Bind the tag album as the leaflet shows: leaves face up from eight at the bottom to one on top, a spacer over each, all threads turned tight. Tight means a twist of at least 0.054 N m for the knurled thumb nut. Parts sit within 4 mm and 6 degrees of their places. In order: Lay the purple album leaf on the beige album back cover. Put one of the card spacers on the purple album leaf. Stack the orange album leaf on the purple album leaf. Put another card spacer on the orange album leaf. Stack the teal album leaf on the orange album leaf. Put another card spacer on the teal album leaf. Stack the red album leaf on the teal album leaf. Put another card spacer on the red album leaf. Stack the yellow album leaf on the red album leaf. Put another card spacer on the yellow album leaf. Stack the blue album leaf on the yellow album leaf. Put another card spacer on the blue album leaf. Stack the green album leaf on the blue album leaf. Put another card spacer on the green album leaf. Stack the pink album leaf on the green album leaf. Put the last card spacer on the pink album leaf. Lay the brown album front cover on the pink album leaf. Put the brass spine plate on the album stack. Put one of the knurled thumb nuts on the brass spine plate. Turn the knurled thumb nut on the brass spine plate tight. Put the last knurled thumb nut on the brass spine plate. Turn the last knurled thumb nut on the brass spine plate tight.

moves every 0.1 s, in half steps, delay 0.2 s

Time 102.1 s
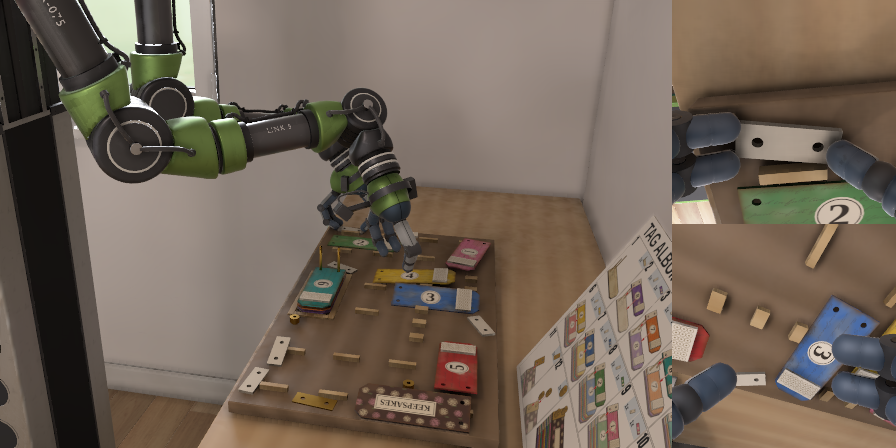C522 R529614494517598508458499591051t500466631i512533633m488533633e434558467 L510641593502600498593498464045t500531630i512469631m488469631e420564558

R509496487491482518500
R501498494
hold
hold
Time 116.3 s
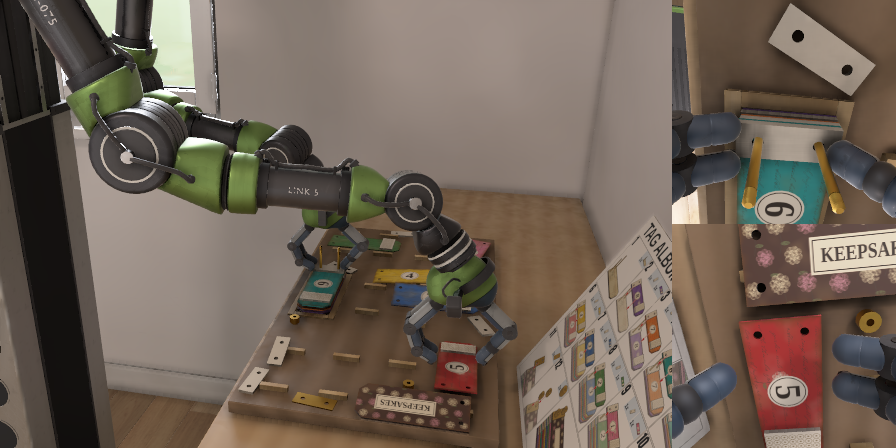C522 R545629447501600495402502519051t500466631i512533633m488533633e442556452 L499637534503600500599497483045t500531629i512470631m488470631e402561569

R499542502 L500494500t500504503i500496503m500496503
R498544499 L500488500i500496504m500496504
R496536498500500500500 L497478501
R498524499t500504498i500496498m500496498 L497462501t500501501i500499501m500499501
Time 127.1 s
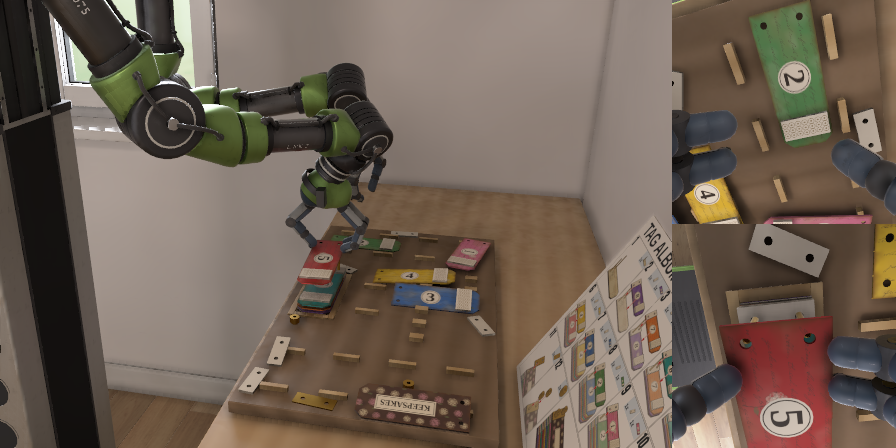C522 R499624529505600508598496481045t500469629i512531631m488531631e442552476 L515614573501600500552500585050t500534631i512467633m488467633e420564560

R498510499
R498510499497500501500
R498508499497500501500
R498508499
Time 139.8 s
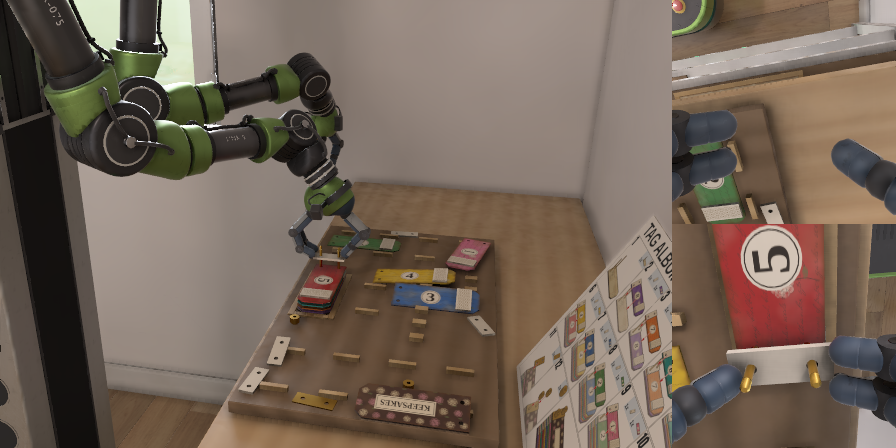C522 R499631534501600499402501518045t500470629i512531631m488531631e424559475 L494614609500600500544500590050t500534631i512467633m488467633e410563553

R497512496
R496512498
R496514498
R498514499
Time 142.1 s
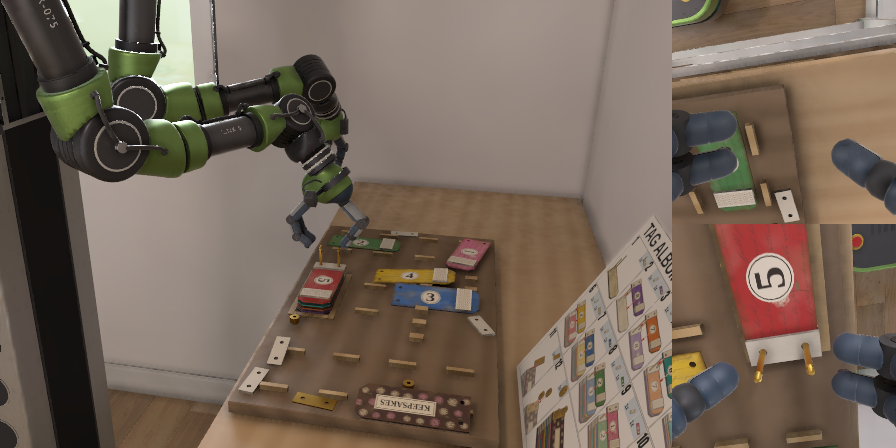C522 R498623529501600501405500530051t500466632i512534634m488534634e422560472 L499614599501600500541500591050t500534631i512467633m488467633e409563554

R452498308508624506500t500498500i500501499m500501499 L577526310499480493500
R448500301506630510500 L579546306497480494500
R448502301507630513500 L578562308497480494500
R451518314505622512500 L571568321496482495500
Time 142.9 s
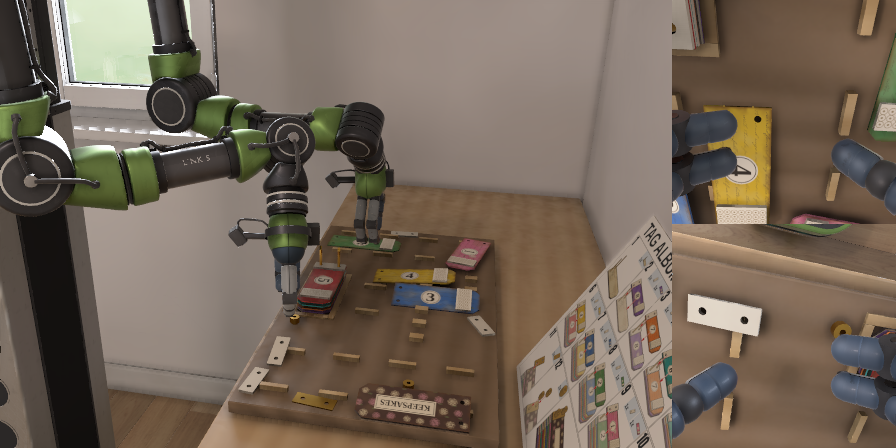C522 R485625475498599511495489599050t500466631i512533632m488533633e406564453 L521627545507600500523499597050t500534631i512467633m488467633e430564558

R491516477 L507508479
L502502492498498499500
hold
hold
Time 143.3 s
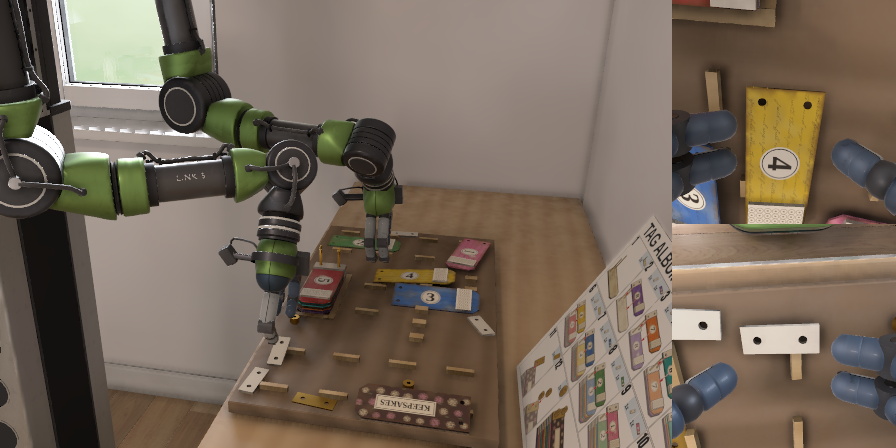C522 R482629467498599512515488598050t500466631i512533632m488533633e404565452 L524630537508600499520499598050t500534631i512467633m488467633e437563554

hold
L500502500
L503506499
L508514497
L512522495503498499500
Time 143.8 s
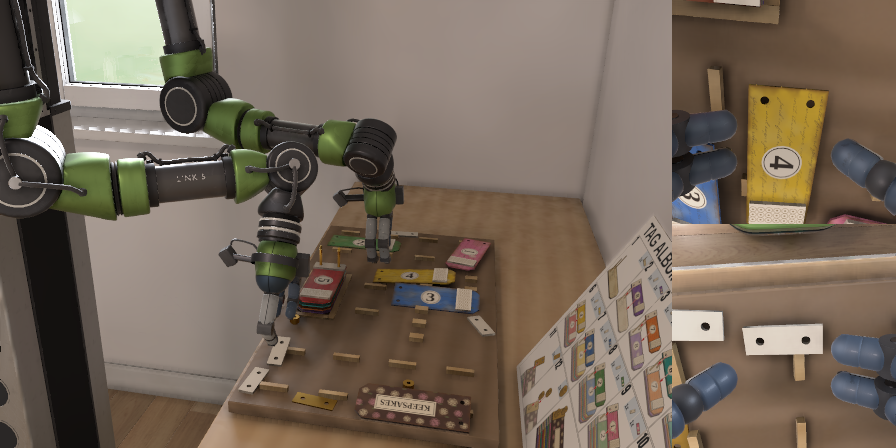C522 R482630467498599512515488598050t500466631i512533632m488533633e404565452 L524630536509600499519499598050t500534631i512467633m488467633e438563554

L513530496
L511536497
L508540497
L504542500
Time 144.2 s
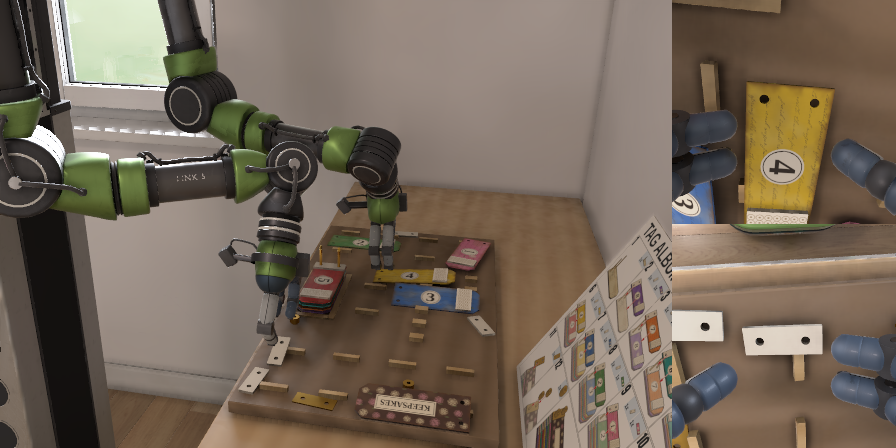C522 R482630467498599512515489598050t500466631i512533632m488533633e404565452 L526634536509600500519498598050t500534631i512467633m488467633e440563553

L502534501
L502522501
hold
hold
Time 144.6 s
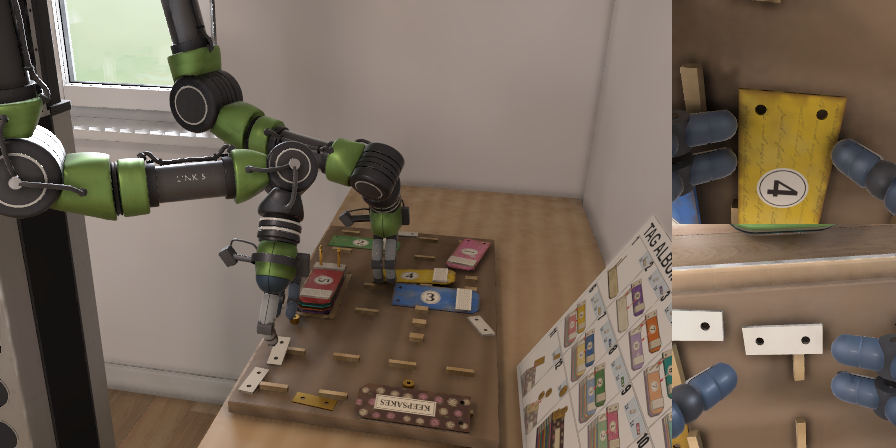C522 R482630467498599512515488598050t500466631i512533632m488533633e404565452 L527640536509600500518498598050t500534631i512467633m488467633e443562552

Li500499500
Lt500496498i500503498m500504498
Lt500495498i500504498
Li500504499m500504499
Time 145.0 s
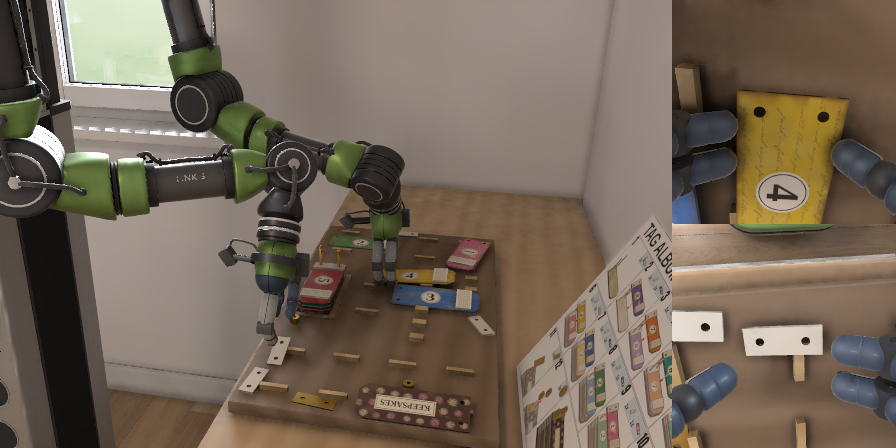C522 R482630467498599512515488598050t500466631i512533632m488533633e404565452 L528641536509600500519499598050t500534631i512468632m488467633e443562552

Li500504500m500498500
L497500501t500497499i500502499m500503499
Lt500494497i500504498m500505498
Lt500491497i500506498m500507498
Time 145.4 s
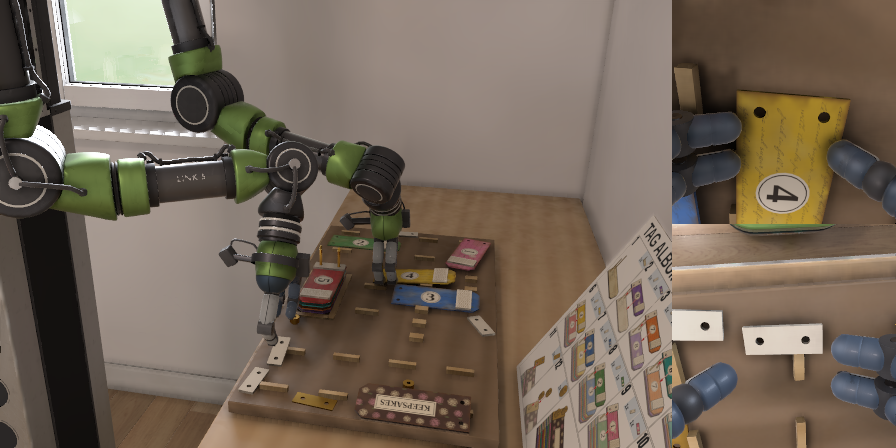C522 R482630467498599512515488598050t500466631i512533632m488533633e404565452 L528641536509600500519498598045t500532630i512470631m488469631e443562552

hold
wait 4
R493500487497504501500 L498498499t500487495i500509497m500509497
R486500470493508501500 L498496499t500484493i500511496m500512496
R474500441487516502500 L498492499i500512496
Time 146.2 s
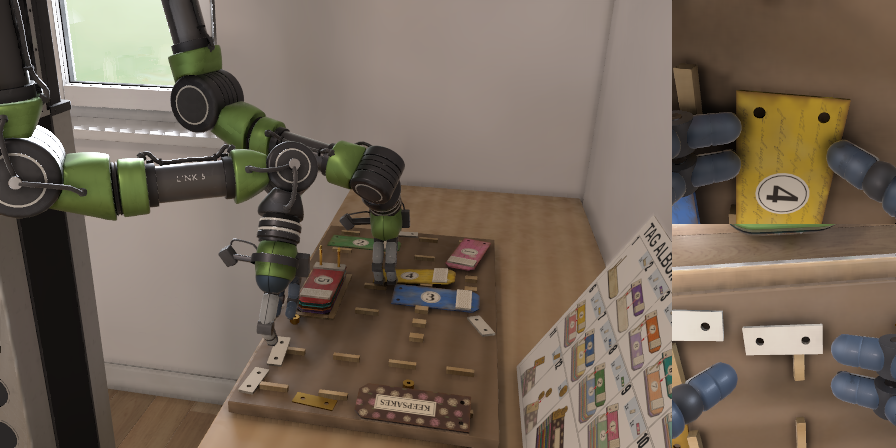C522 R482630467498599512515488598050t500466631i512533632m488533633e404565452 L528641536509600500518498598045t500532630i512470631m488470631e443562552

R463500420483522502500 L498488499
R463502420483524502500 L498480499
R469504434486520502500 L496468500500502500500
R481504459490512502500 L488442496502516501500
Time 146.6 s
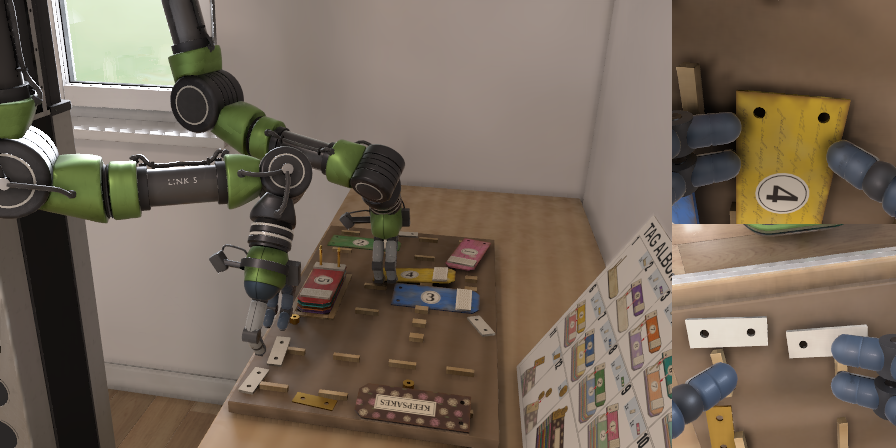C522 R478630458497600506523495597050t500466631i512533632m488533633e401565451 L528640536509600500518498598045t500531629i512470631m488470631e443562552

L476416494502534501500
R495500493 L456404488505564503500
L437408483507590504500
L423432480509612505500
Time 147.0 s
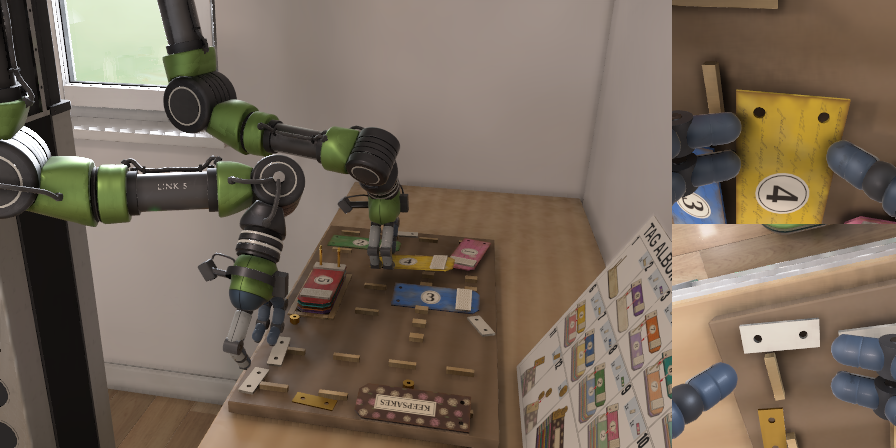C522 R476631451497600501530500595050t500466631i512533632m488533633e399564451 L526631535508600500528498596045t500531629i512470631m488470631e440563553

L415458478509624505500
L413478477508630506500
L413490477506630505500
L417496477504626505500
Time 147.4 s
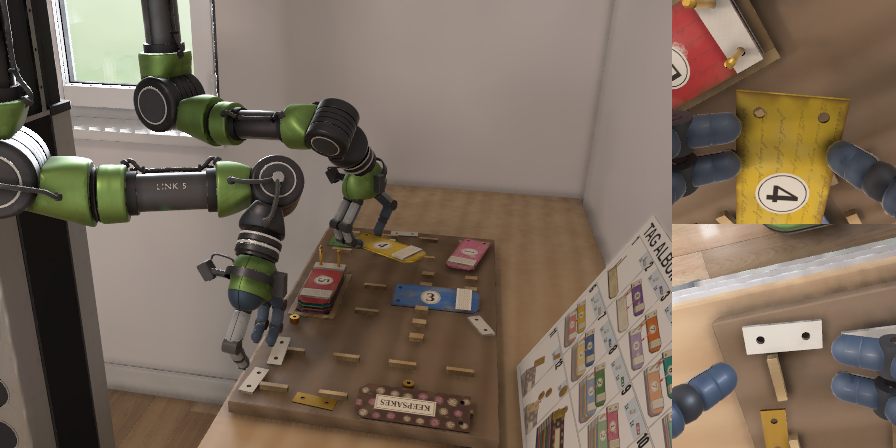C522 R475630451497600501530500595050t500466631i512533632m488533633e398564451 L514621532505600500576496565045t500531629i512470631m488470631e424565560

L423500478503616504500
L441506483502592501500
L458510489500566500500
L476510494498538499500
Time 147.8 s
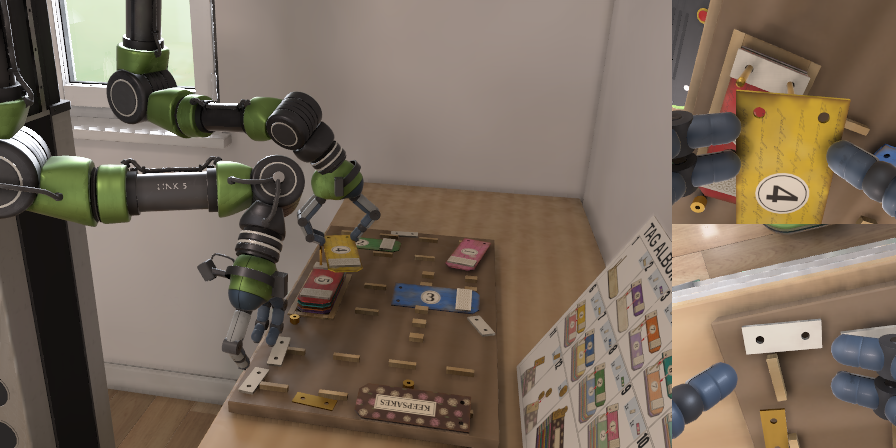C522 R475631451496600501530500595050t500466631i512533632m488533633e399564451 L502621528502600501600498504045t500531629i512470631m488470631e409563568

hold
hold
hold
hold
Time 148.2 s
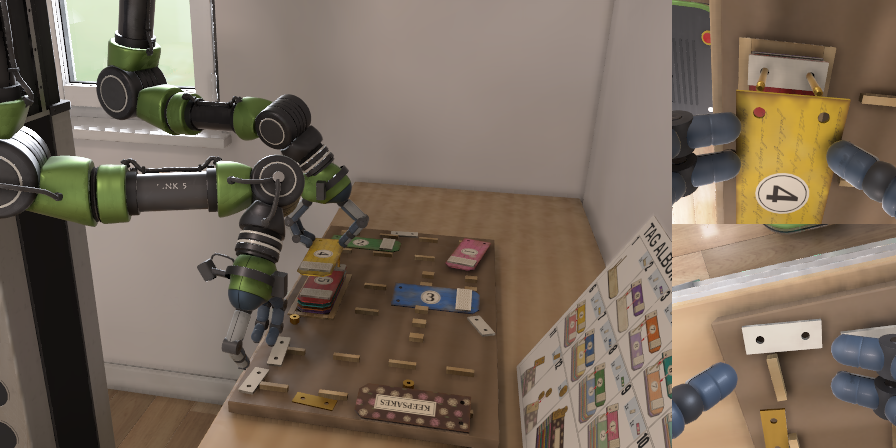C522 R475630451497600501530500595050t500466631i512533632m488533633e399564451 L498622527502600500598498482045t500531629i512470631m488470631e404562571

hold
hold
hold
L496500500
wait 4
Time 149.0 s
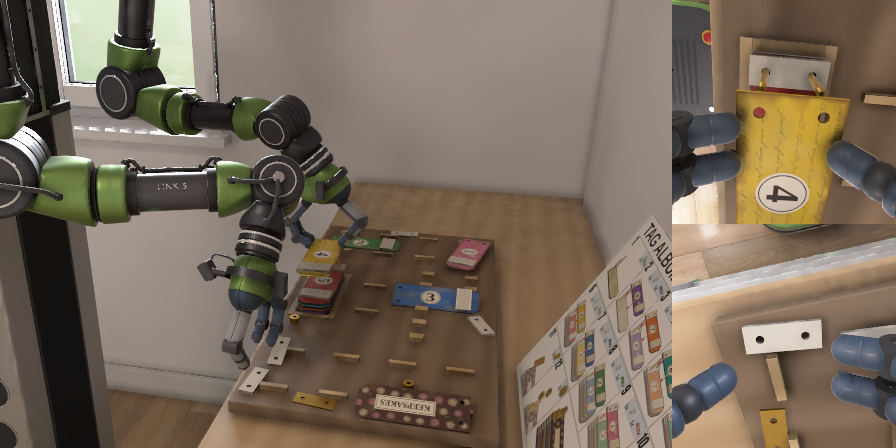C522 R475631451497600501530500595050t500466631i512533632m488533633e399564451 L498622527502600500598498482045t500531629i512470631m488470631e403562571

L498502504
L498504508
L499506511
L500506513
L500506509
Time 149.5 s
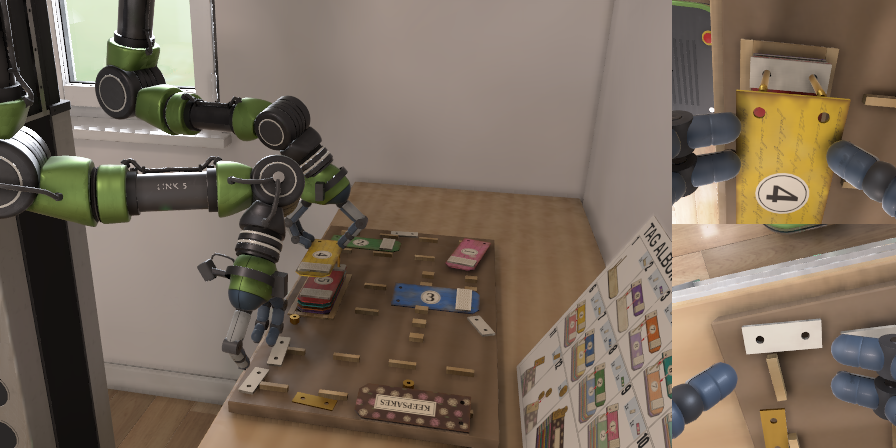C522 R475631451497600501530500595050t500466631i512533632m488533633e399564451 L498623528502600500598498482045t500531629i512470631m488470631e403561571

L499506506
L499506502
L497508501
L497508501
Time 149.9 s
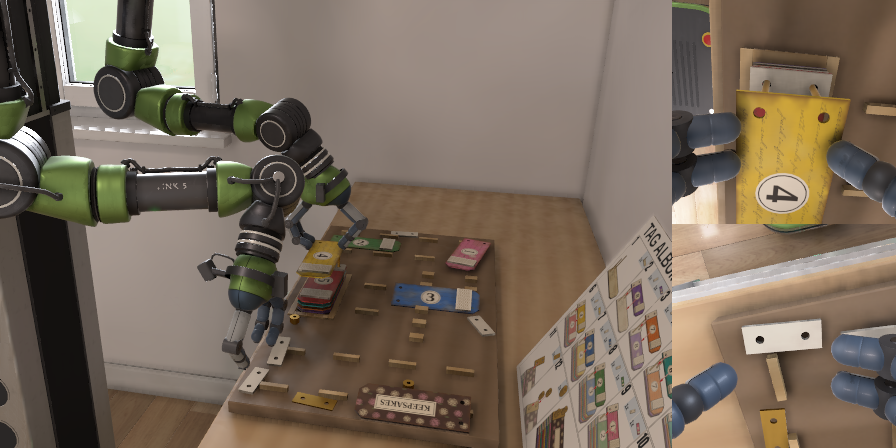C522 R475630451497600501530500595050t500466631i512533632m488533633e399564451 L498624529502600500598498482045t500531629i512470631m488470631e402561571

L497510501
L497510501
L498510499
L498510499
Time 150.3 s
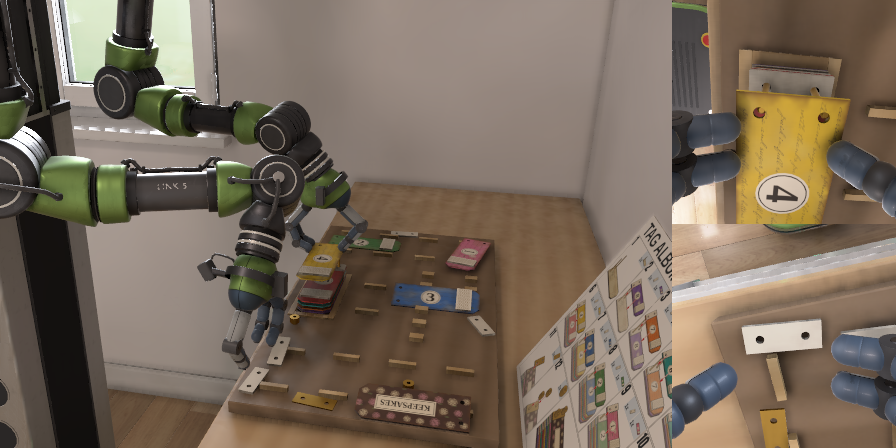C522 R475631451497600501530500595050t500466631i512533632m488533633e399564451 L498626529502600500598498482045t500531629i512470631m488470631e402561571

L500508500
L500508500
L500508500
L498498499
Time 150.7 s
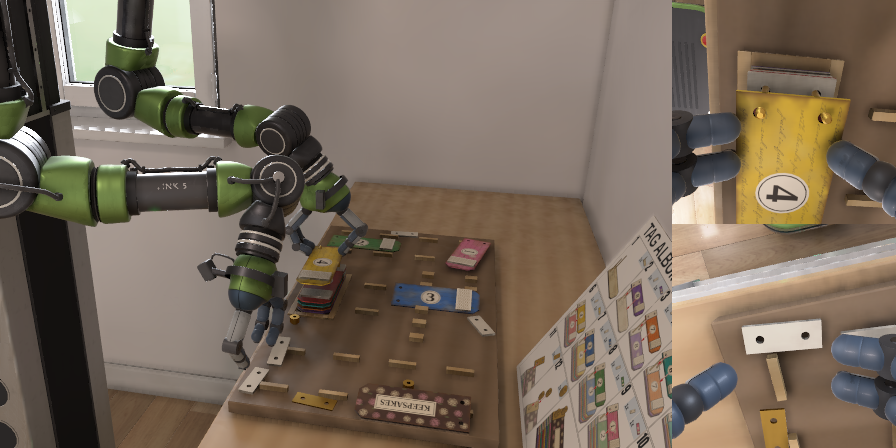C522 R475630451497600501530500595050t500466631i512533632m488533633e399564451 L498627529502600500598498482045t500531629i512469631m488470631e403561571

L497498501
hold
hold
hold
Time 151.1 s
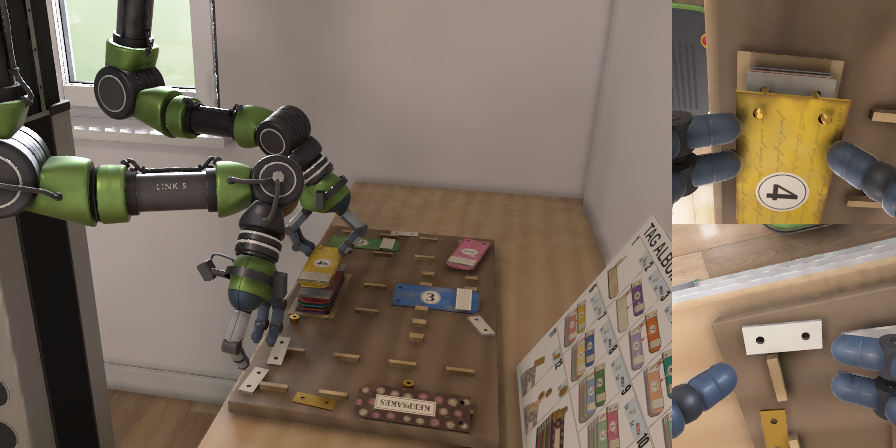C522 R475631451497600501530500595050t500466631i512533632m488533633e399564451 L498627529502600500598498482045t500531629i512469630m488470631e403561571

L498498499
hold
L498496499
L498492499
L500490500
hold
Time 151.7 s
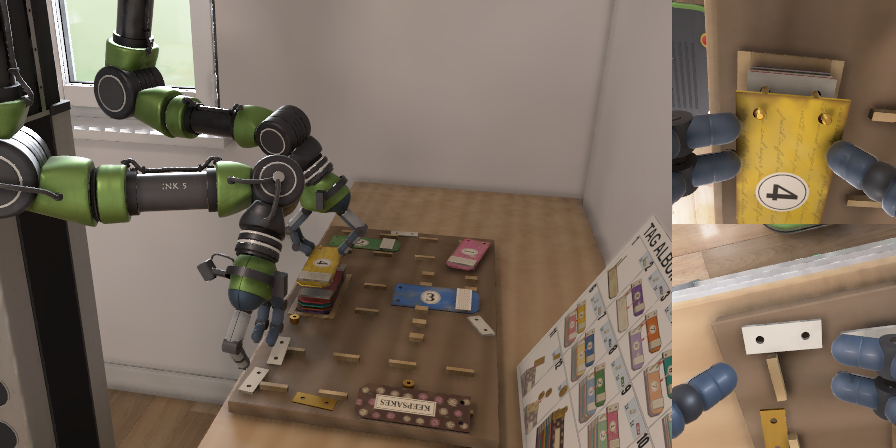C522 R475630451497600501530500595050t500466631i512533632m488533633e399564451 L498627529502600500598498482045t500531629i512469630m488470631e403561571

hold
L497502501
L497504501
L497508501
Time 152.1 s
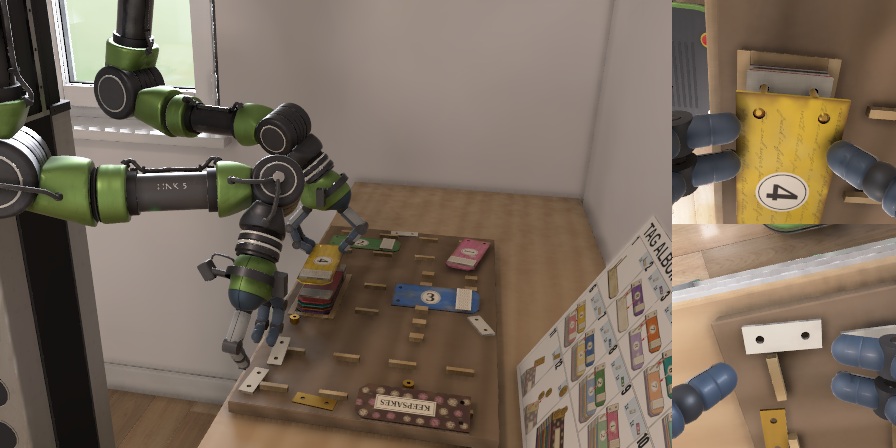C522 R475630451497600501530500595050t500466631i512533632m488533633e399564451 L498626529502600500598498482045t500531629i512469630m488470631e403561571

L498508499
L498508499
L498508499
L498512499
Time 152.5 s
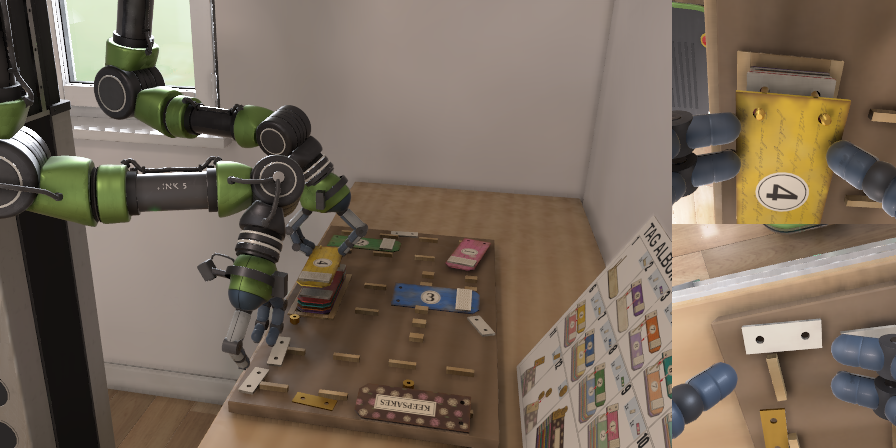C522 R475630451497600501530500595050t500466631i512533632m488533633e399564451 L498627529502600500598498482045t500531629i512469630m488470631e403561571

L497514501
L497514501
L497514501
L500514500
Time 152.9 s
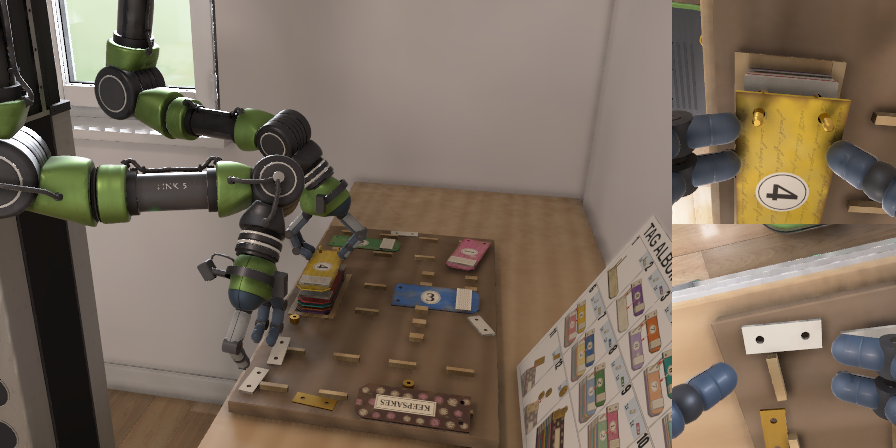C522 R475630451497600501530500595050t500466631i512533632m488533633e399564451 L498629529502600500598498482045t500531629i512469630m488470631e403562570

L500514500
L498514499
L497514501
L497514501
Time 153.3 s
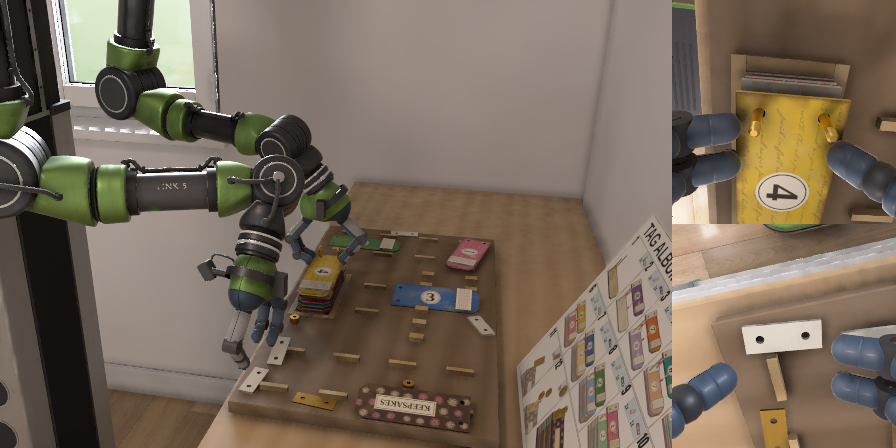C522 R475630451497600501530500595050t500466631i512533632m488533633e399564451 L498632529502600500598498482045t500531629i512469630m488470631e403562570

L497512501
hold
hold
hold
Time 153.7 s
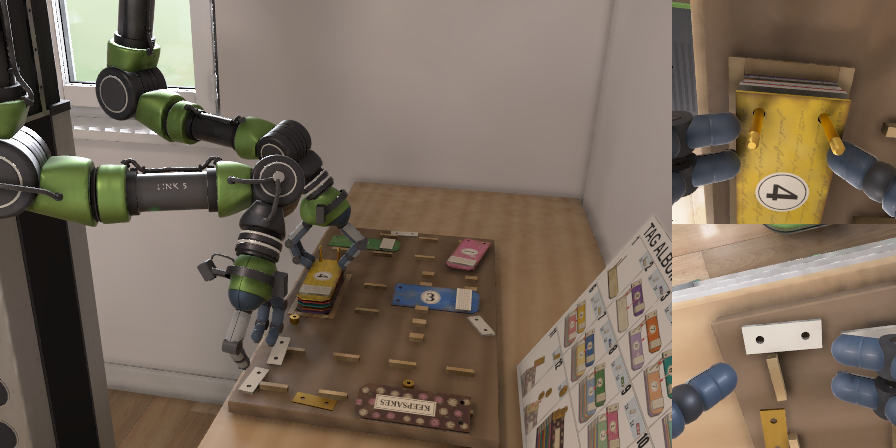C522 R475630451497600501530500595050t500466631i512533632m488533633e399564451 L498634529502600500598498482045t500531629i512469631m488470631e404562570

Lt500485494
R497504501499500497500 Lt500493497i500506498m500506498
R497510501498498495500 L496500498t500501500i500499500m500500501
R495524502499498493500 Lt500502500i500498500m500498500
R495536502499498493500 L496498498t500503503i500497503m500497502
R495546502 L497494501t500504504i500496504m500496504
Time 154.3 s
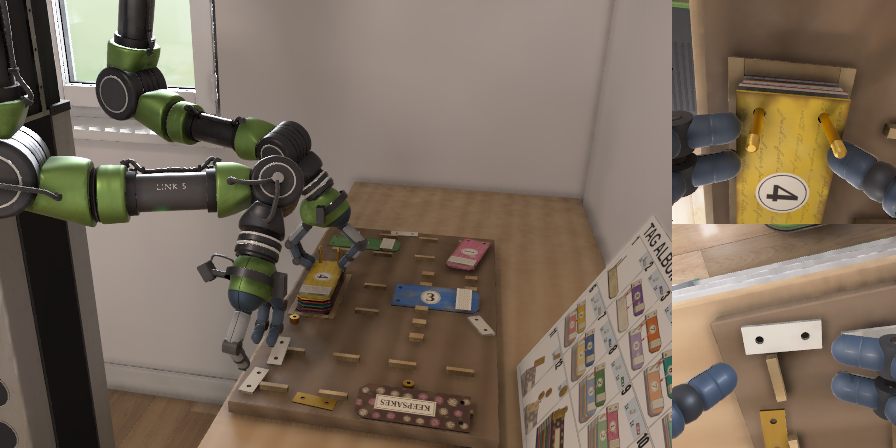C522 R475631451497600501530500595050t500466631i512533632m488533633e398564451 L498634529502600500598498482045t500532629i512470631m488470631e404562570

R497548501 L497488501m500497503
R497540501 L499480502i500499501
R499528502t500504498i500496498m500496498 L499466502
R499516502t500505498i500495498 L500438504500498500500
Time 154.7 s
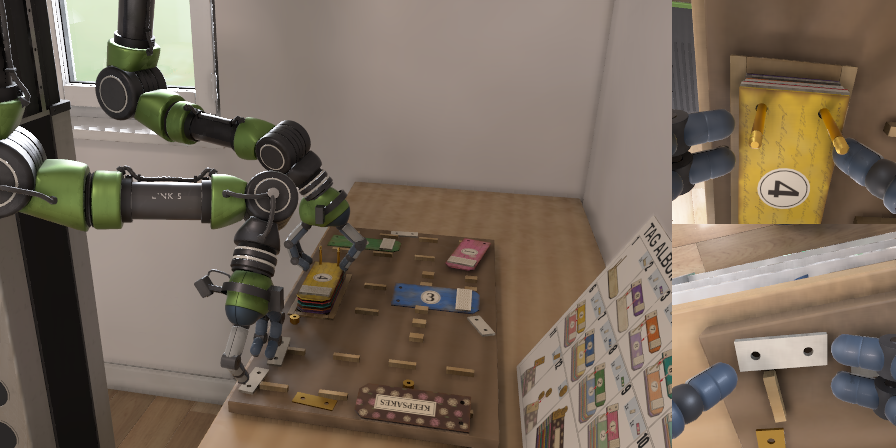C522 R475637452500600500529500596050t500466631i512533632m488533633e397564450 L498634529502600500598498482053t500536633i512465634m488466634e403562570

Rm500496498 L501410512500494500500t500499500
R498502499t500502499i500499499m500499499 L503402538500482500500t500496499i500502499m500502499
Rt500504498i500498499m500497499 L509410570499468502500t500499499i500501500m500500499
Rt500507497i500495498m500495498 L513438613499448502500t500497499i500502499m500502499
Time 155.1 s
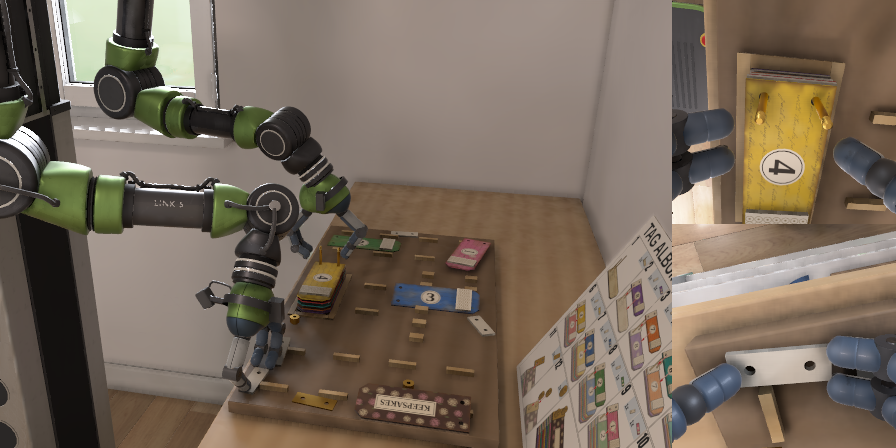C522 R475641452500600500529500596045t500468630i512530631m488530631e398564450 L498626530502600500598498483054t500536633i512465634m488465634e402561571

Rt500509497i500493498m500493498 L517464649499430502500t500495498i500504499m500504499
L519484675501418503500t500501500i500499500m500499500
L523494690501412503500t500502499i500499499m500499499
L524498695502408501500
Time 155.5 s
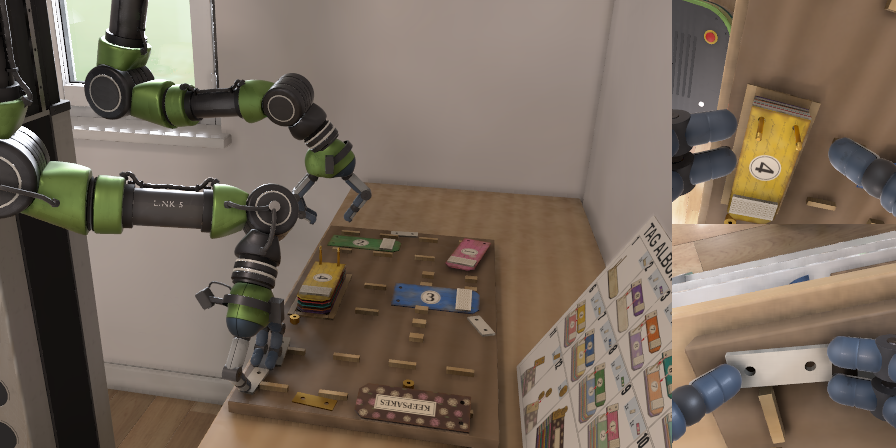C522 R475641452500600500529500596045t500469629i512531631m488531631e398564450 L500615544501600499600499505048t500532632i512468633m488467633e399561567

L522500695502408501500
L521500680504414502500
L518500660504424502500
L513498622504444502500
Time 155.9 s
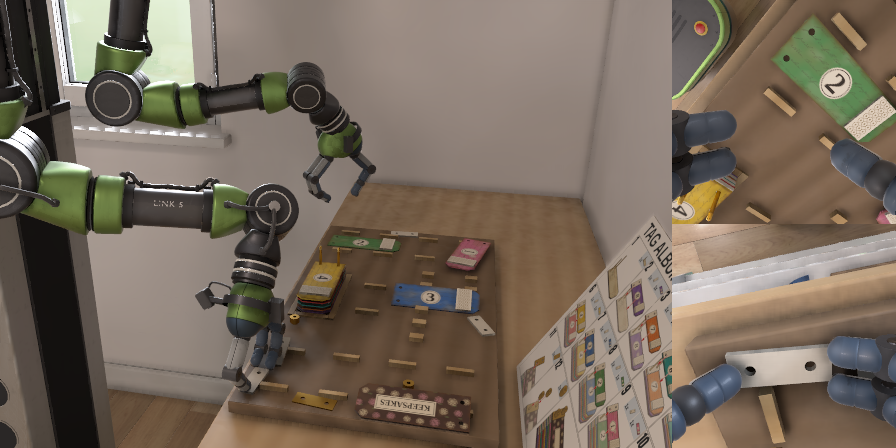C522 R475641452500600500529500596045t500469629i512531631m488531631e398564450 L504614573501600498586500550050t500534631i512467632m488467632e403562558

L508498583504462502500
L503500547502478501500
hold
hold
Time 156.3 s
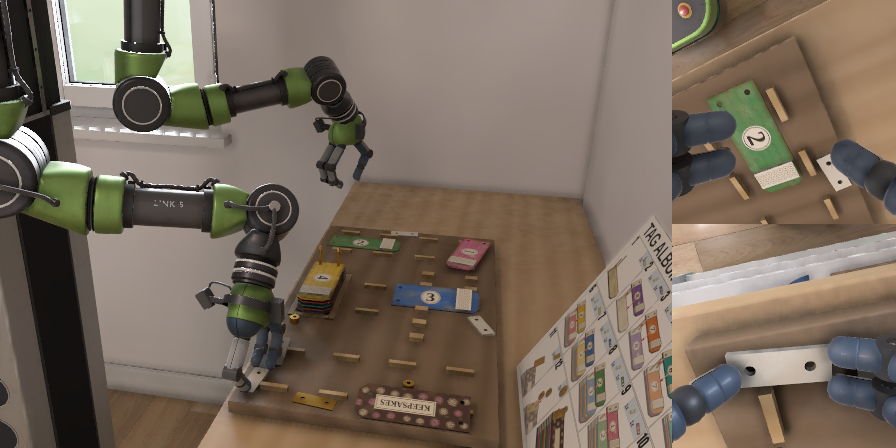C522 R475641452500600500529500596045t500469629i512531631m488531631e398564450 L507614594500600499564501576050t500534631i512467632m488467632e413564557

hold
hold
hold
hold
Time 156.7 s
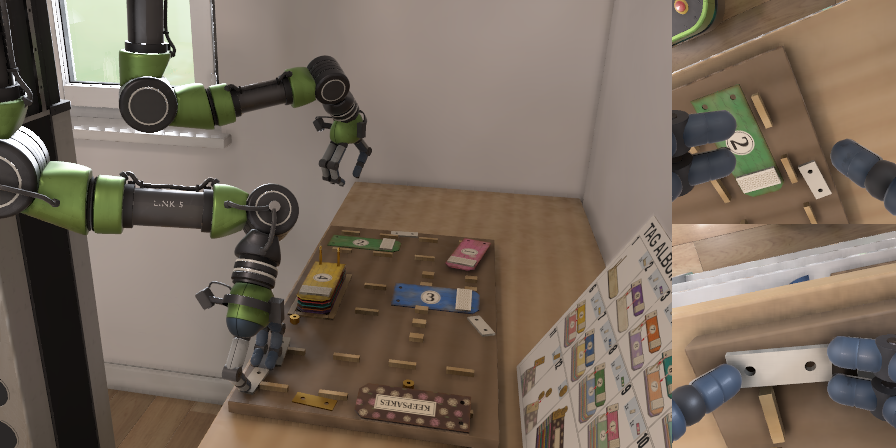C522 R475641452500600500529500596045t500469629i512531631m488531631e398564450 L507614597500600499561501580050t500534631i512467632m488467632e414564557

hold
L501498498
hold
hold
L498498499
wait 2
Rt500513495i500490497m500490497
R498498499t500516493i500488496m500488496
R498494499
R498488499
R497480501
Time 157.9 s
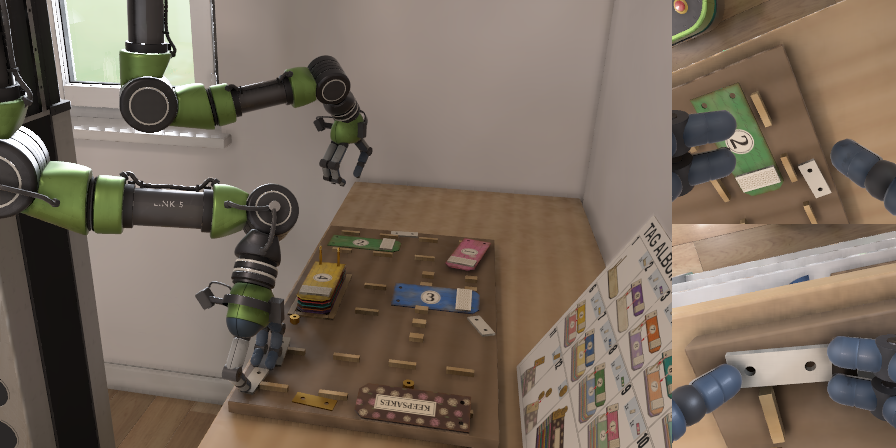C522 R475641452500600500529500596045t500469629i512531631m488531631e398564450 L507614597500600499561501580050t500534631i512467632m488467632e415564557

R498468504500498500500
R502440517500490500500
R508416536500478500500
R519406571500460500500
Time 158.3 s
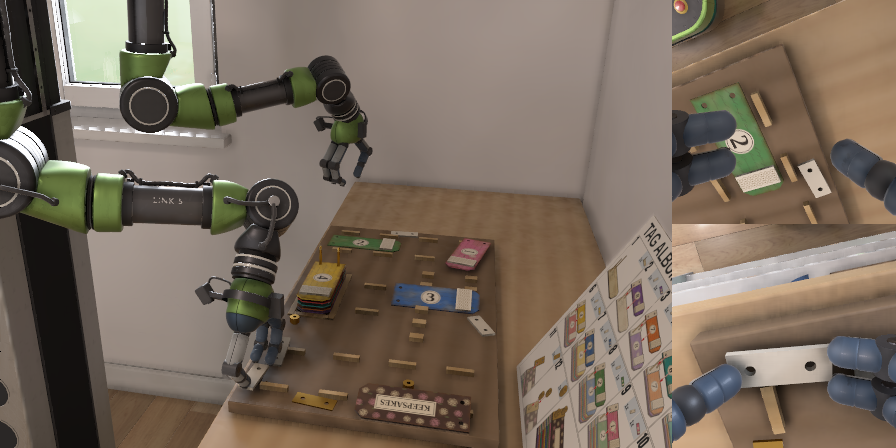C522 R475638452500600500529500596045t500469629i512531631m488531631e398564450 L507614596500600499561501580050t500534631i512467632m488467632e415564557

R529414605500440500500
R538438639498420499500
R544464663500408500500
R548484676500400500500
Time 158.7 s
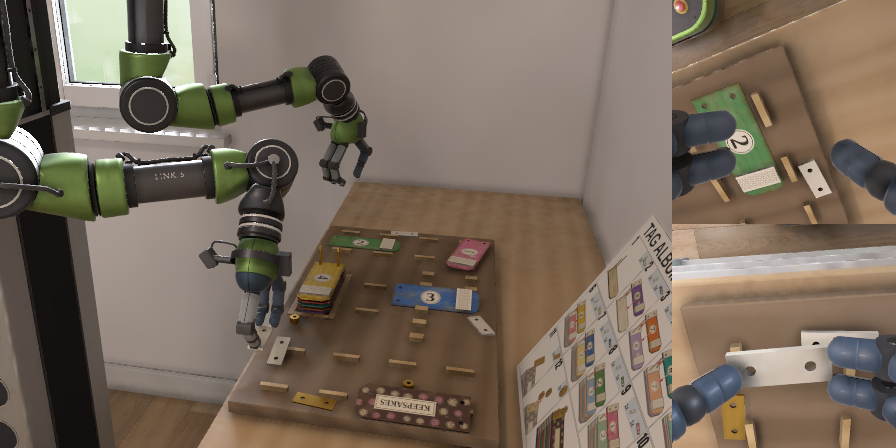C522 R478626460500600500512500599045t500469629i512531631m488531631e398564450 L507614596500600499561501580050t500534631i512467632m488467632e415564557

R547494682500396500500
R548498685501394498500
R548498685501394498500
R549498683503394499500
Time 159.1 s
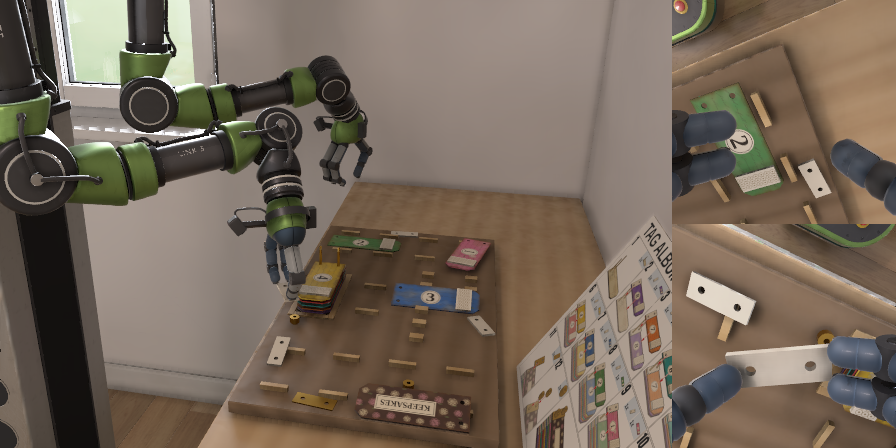C522 R485621486500600499462501592045t500469629i512531631m488531631e407564454 L507614597500600499561501580050t500534631i512467632m488467632e415564557

R548498681503396499500
R544498665503406499500
R538498644501418498500
R528498607501438498500
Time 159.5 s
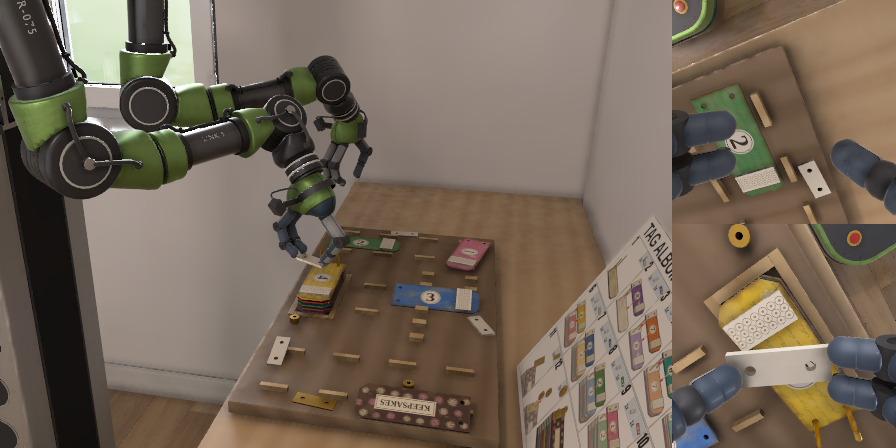C522 R493621514501600499418501558045t500469629i512531631m488531631e417563465 L507614597500600499561501580050t500534631i512467632m488467632e415564557

R519500571503458499500
R510500537503476499500
hold
hold
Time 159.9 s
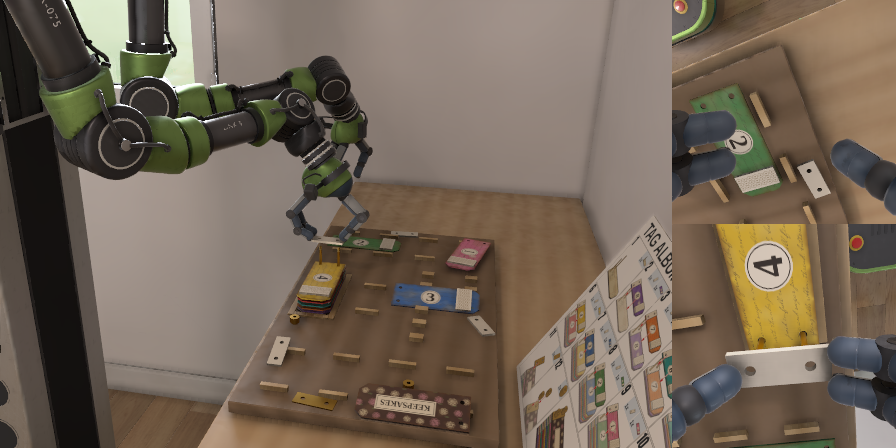C522 R499621534501600499403501523045t500469629i512531631m488531631e423560474 L507614597500600499561501580050t500534631i512467632m488467632e415564557

R499498502
hold
hold
hold
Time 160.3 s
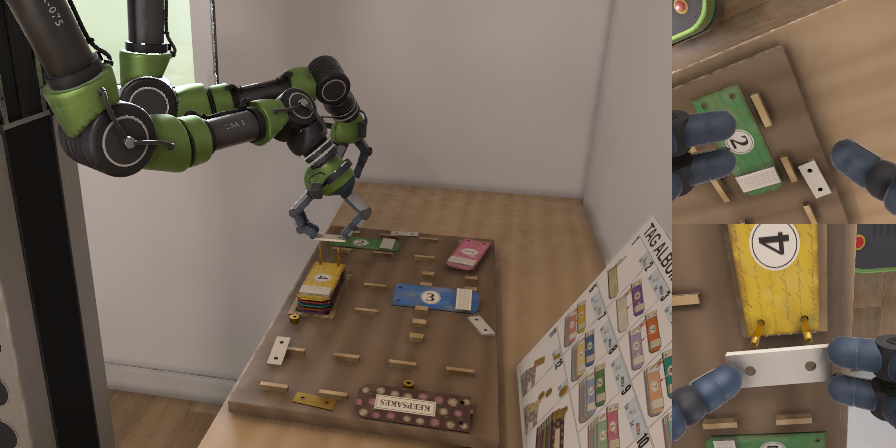C522 R500621536501600500402501518045t500469629i512531631m488531631e424559475 L507614597500600499561501580050t500534631i512467632m488467632e414564557

hold
R497502494
R496506491
R495508488
R493508487
R494508490501502498500
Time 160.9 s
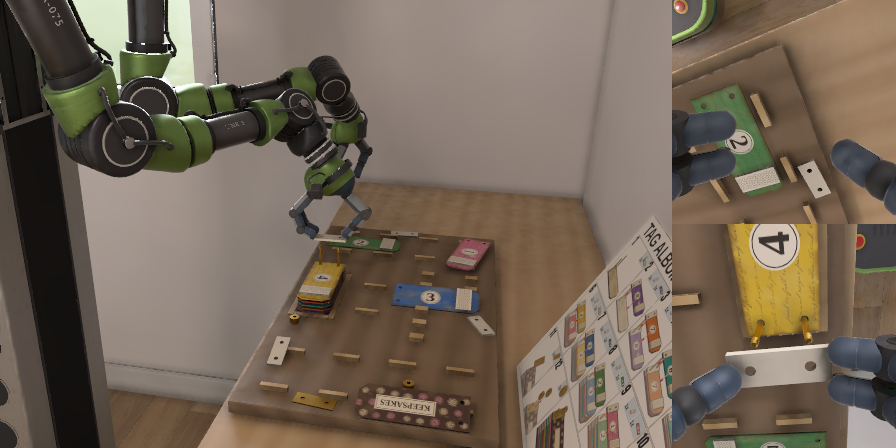C522 R499622535501600500402501518045t500469629i512531631m488531631e423559474 L507614597500600499561501580050t500534631i512467632m488467632e415564557

R495510493
R497512496
R497512496500500500500
R499514497
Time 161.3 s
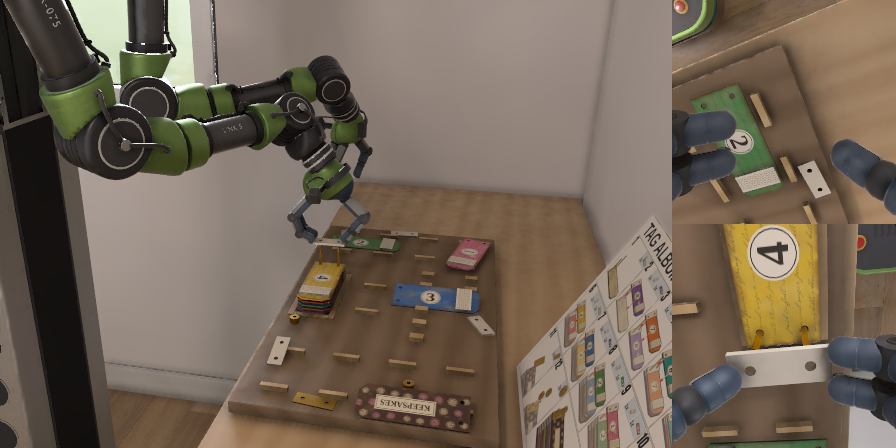C522 R499623534502600500402502519045t500469629i512531631m488531631e423560474 L507614597500600499561501580050t500534631i512467632m488467632e415564557

R498512499
R498514499
R496514498
R496514498
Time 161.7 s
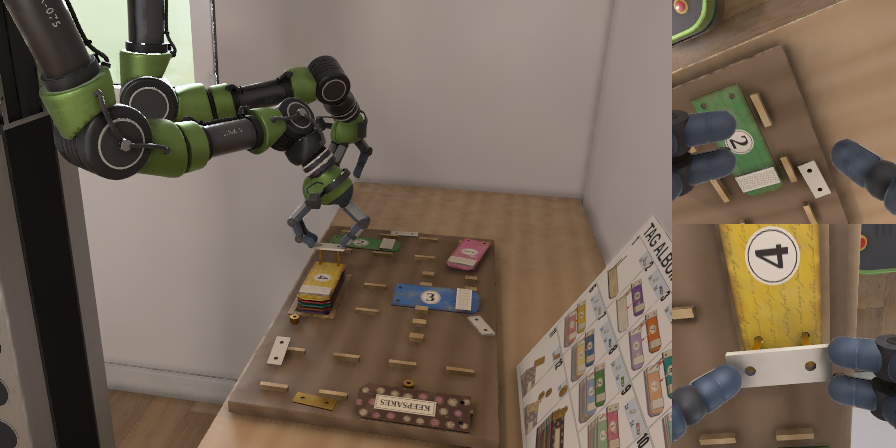C522 R499625534502600500402501519045t500469629i512531631m488531631e423560474 L507614597500600499561501580050t500534631i512467632m488467632e415564557

R498498499
hold
R498498499
hold
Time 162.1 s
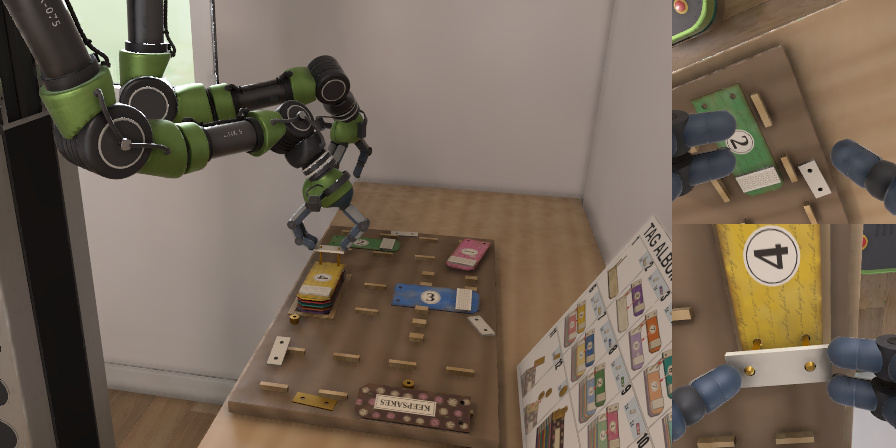C522 R499626534502600500402501519045t500469629i512530630m488530631e423560474 L507614597500600499561501580050t500534631i512467632m488467632e415564557

hold
hold
hold
R496498498
R498496499
